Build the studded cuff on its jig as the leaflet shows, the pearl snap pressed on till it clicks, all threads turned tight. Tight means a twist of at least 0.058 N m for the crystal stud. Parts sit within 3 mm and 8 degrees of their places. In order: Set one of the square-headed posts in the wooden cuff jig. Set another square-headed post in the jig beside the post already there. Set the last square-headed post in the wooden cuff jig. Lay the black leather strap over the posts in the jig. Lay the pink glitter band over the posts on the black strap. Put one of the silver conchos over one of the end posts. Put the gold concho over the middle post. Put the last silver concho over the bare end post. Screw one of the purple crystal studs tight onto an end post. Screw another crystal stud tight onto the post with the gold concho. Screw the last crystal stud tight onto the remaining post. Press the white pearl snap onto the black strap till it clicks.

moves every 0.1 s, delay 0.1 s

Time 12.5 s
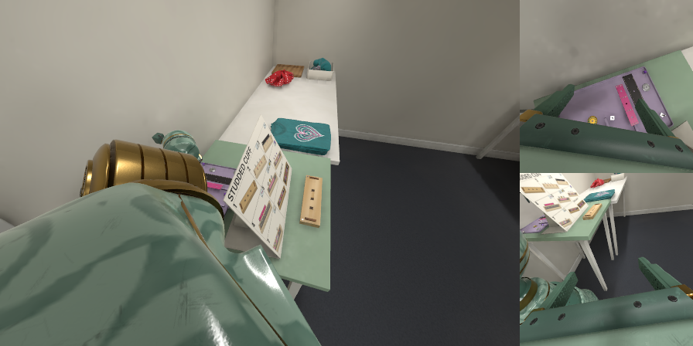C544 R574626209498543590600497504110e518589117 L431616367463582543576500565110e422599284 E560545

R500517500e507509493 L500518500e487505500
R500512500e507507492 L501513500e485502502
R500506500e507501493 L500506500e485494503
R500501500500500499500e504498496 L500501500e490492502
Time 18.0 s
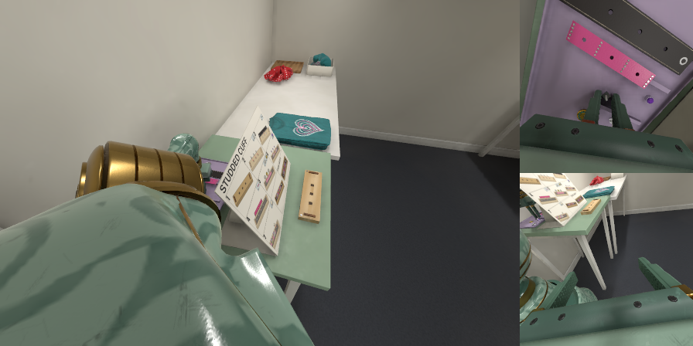C544 R571624208498543590600496504110e520584111 L445639364499600500600501498004e420596298 E560545

hold
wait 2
L500490500
L501479503
L505475516502499499500
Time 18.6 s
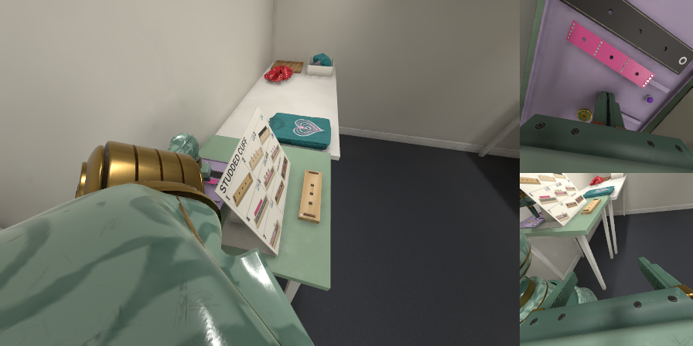C544 R571624208498543590600496504110e519584111 L445638364499600500600501498002e419595298 E560545

L509476531503498499500e501489531
L515476545504498498500e510489542
L520475555505498498500e516487548
L523473559506498498500e521485549
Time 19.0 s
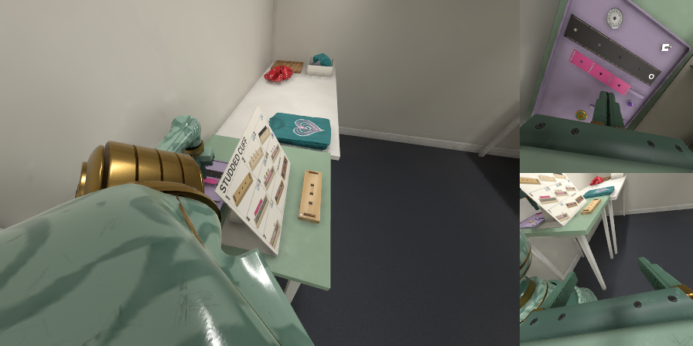C544 R571624208498543590600496504110e519584111 L449627377501600503600499501002e419590311 E560545

L525472558507498498500e524483547
L527470556508498497500e525479544
L529469554507498497500e526475541
L530466552507498497500e526470539
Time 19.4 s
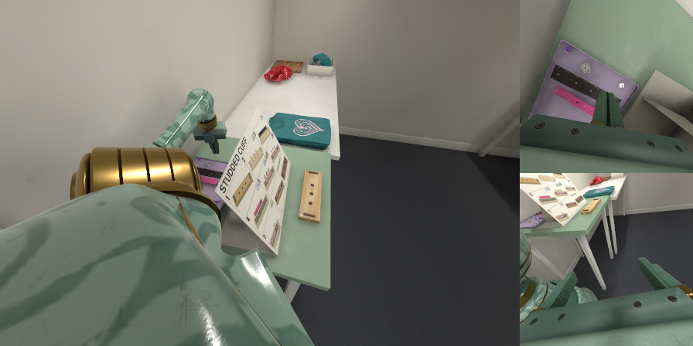C544 R571624208498543590600496504110e519584111 L460615401504599511600495504002e429581332 E560545

L532463549507497497500e526466536
L533461543508497497500e525464531
L532460538507498497500e525464526
L527465530506498498500e524470520
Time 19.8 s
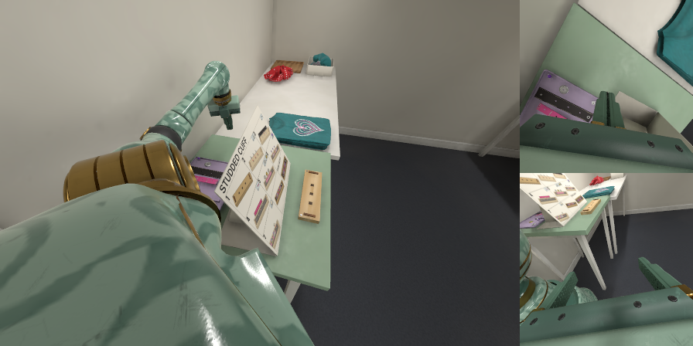C544 R571624208498543590600496504110e519584111 L473600422507598520599491507002e441566347 E560545

L521472523505498498500e522481513
L517477516504499498500
L516480512504500498500
L516480510503500499500
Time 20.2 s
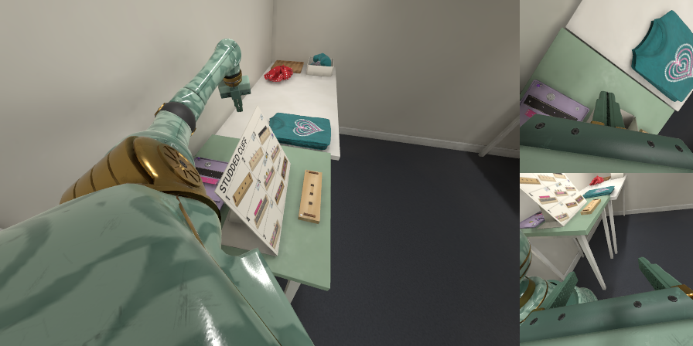C544 R571624208498543590600496504110e519584111 L483587432509596526599488509002e451556354 E560545

L515480510503499499500
L514481509503499499500
L512483508502499499500
L507489505
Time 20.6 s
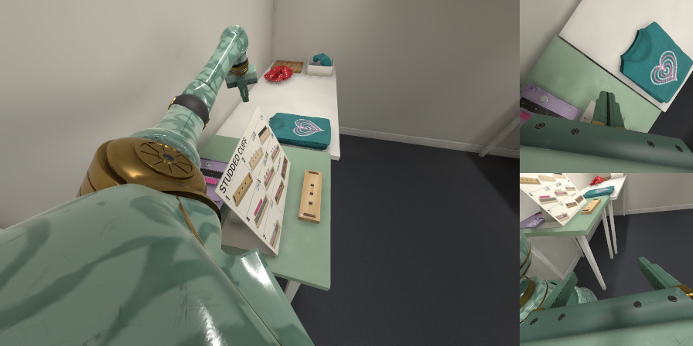C544 R571624208498543590600496504110e519584111 L489579436511595530599486510002e459553356 E560545

L503496502501500500500
hold
hold
hold
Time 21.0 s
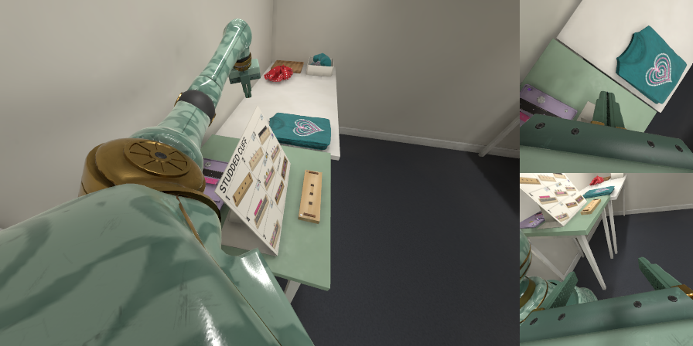C544 R571624208498543590600496504110e519584111 L492576438511594531598486510002e462551357 E560545

L501499499
L504499499
L510499499
L516498499499499500500e510495501
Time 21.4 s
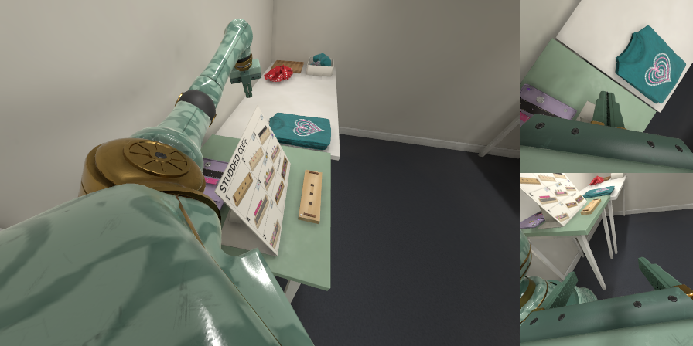C544 R571624208498543590600496504110e520584111 L493576437511594531598485510002e463551357 E560545

L523496498e513492502
L530496496499500499500e516492502
L537497493498500499500e520491502
L544499490498500499500e522491502
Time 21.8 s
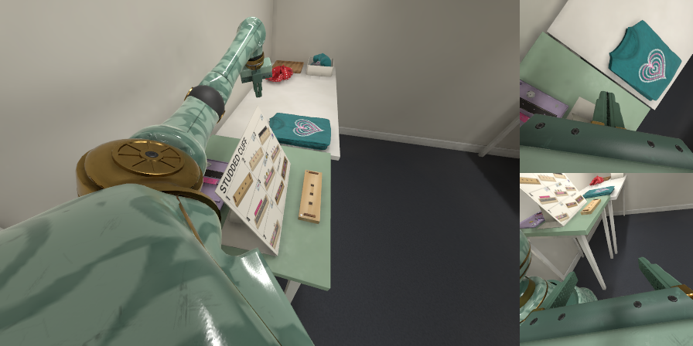C544 R571624208498543590600496504110e520584111 L504575436511595530598485511002e468549358 E560545

L550501486498501499500e523492501
L554504481498501499500e522493500
L555508476498501499500e519495499
L554514471497502499500e516497498
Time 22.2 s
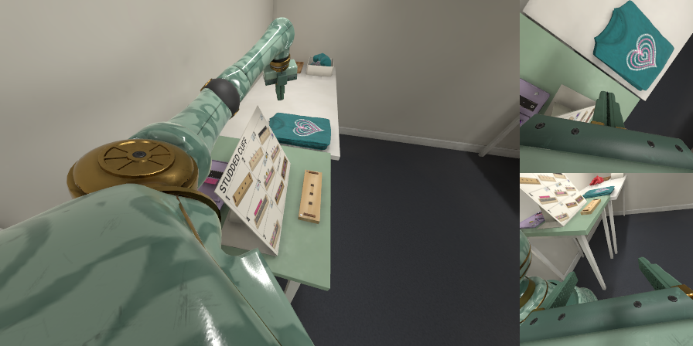C544 R571624208498543590600496504110e519584111 L526576429511596527598485511002e478545358 E560545

L551519466497502499500e511498499
L547524462497501498500e506500500
L540529460496500498500e502499500
L532533458496500499500e500498500
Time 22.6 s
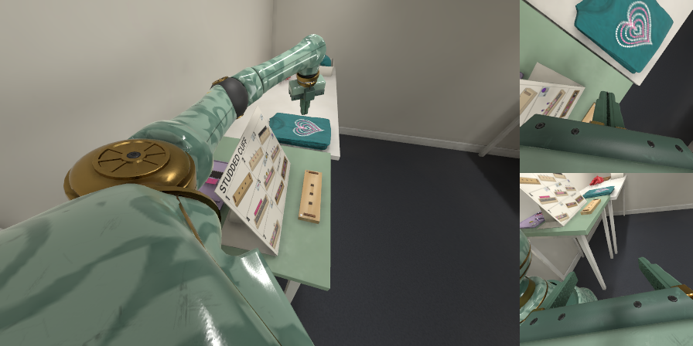C544 R571624208498543590600497504110e519584111 L547585414513596524598484510002e483544357 E560545

L525536457496500499500e496498500
L517538457496499499500e495497501
L509539459496497499500e493497501
L502537462497496499500e492496501
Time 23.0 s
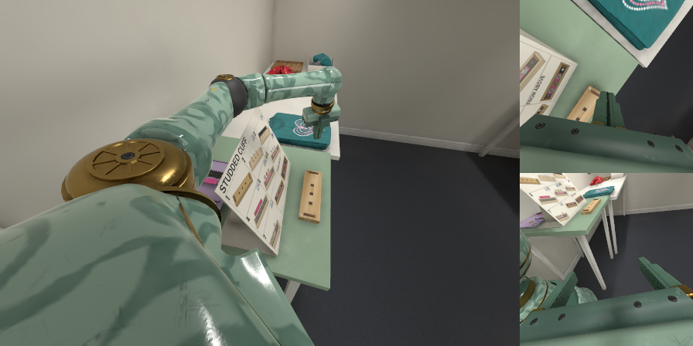C544 R571624208498543590600497504110e519584111 L556601395513597519598484512002e483543357 E560545

L495535465497496499500e491495501
L491532468497496499500e491496501
L489528473497495499500e493496501
L488524478498495499500e494496501
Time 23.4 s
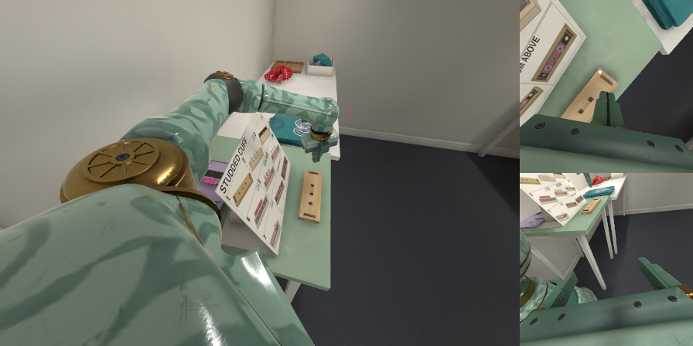C544 R571625208498543590600497504110e520584111 L554616381513598517597483520002e480542358 E560545

L489519482498496499500e495497501
L491514486499497500500e497498501
L493509491499498500500e497497500
L496505495
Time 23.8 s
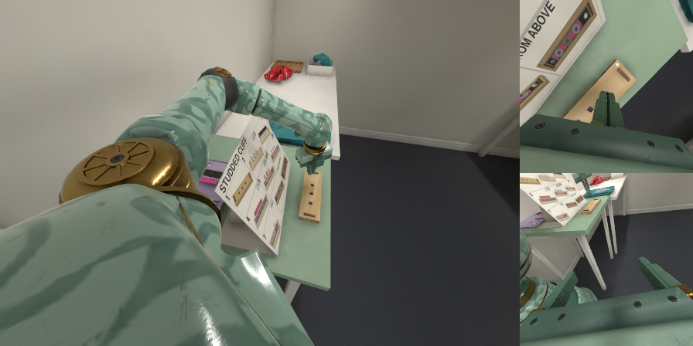C544 R571624208498543590600496504110e519583111 L550624374513598516595483526002e477540358 E560545

hold
hold
hold
hold
hold
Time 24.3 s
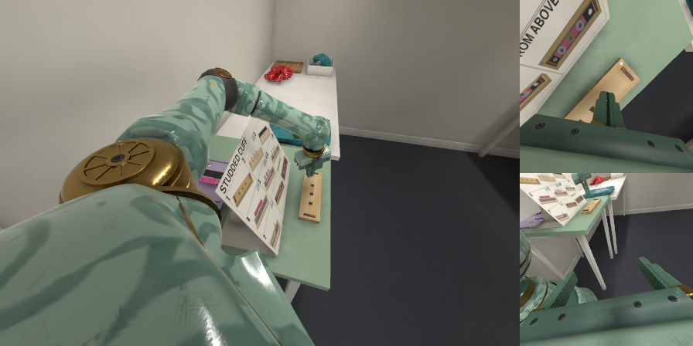C544 R571625208498543590600496504110e520584111 L549625374513598516595483526002e477540358 E560545

L499499500
hold
L500499500
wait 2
L501500499499498500500
L509504494495492499500
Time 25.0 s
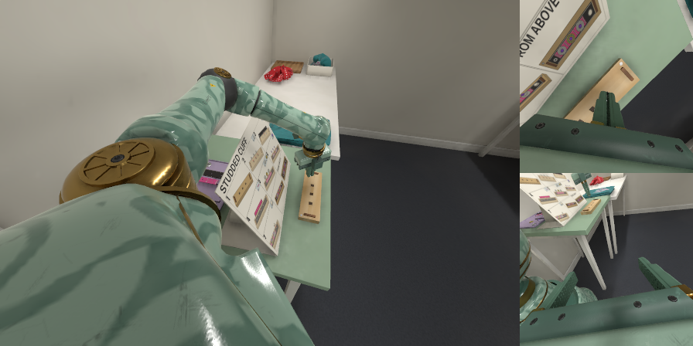C544 R571625208498543590600497504110e520584111 L549625374513598516595483526002e477540358 E560545

L517510490491486498500
L514517491492489498500
L506519495496495499500
L500513498
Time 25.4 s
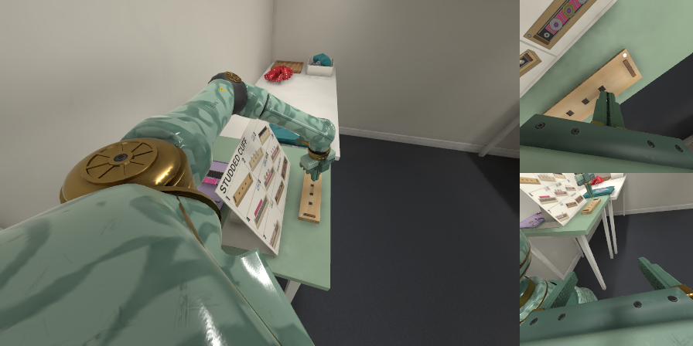C544 R571625208498543590600497504110e519584111 L554629371513599508590485541002e482542357 E560545

hold
hold
hold
L499500500
L499502500
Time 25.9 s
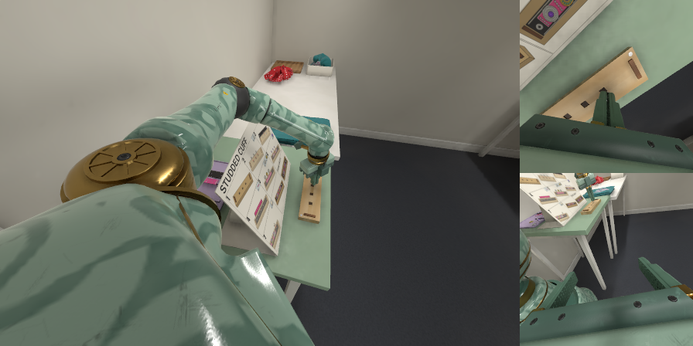C544 R571625208498543590600497504110e520584111 L554633370513599507589485542002e484544357 E560545

L498503500
L498502500
L498502500
L499503500
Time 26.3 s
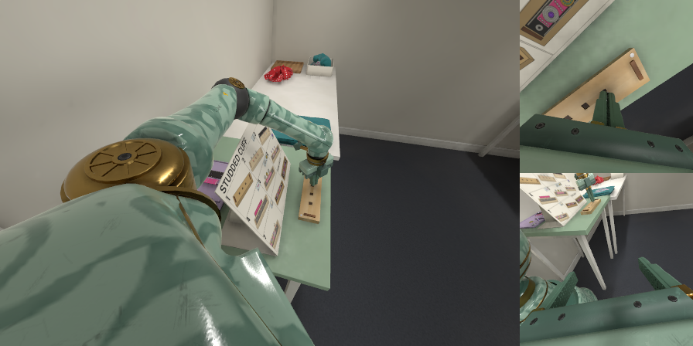C544 R571625208498543590600497504110e520584111 L554634370513599507589485542002e483545357 E560545

L500503500
hold
L499501499
L498501499
